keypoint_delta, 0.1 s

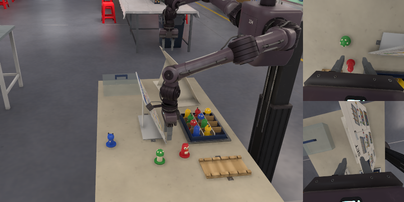R 115 528 1744, 0 100 0, 100 0 4, 43. L 92 718 1082, 0 100 1, -14 -1 99, 56. Base. Camera 840, 1 46 89, 100 -3 0

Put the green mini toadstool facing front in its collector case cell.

R500500500 L476501467496500499502499500 B500500500
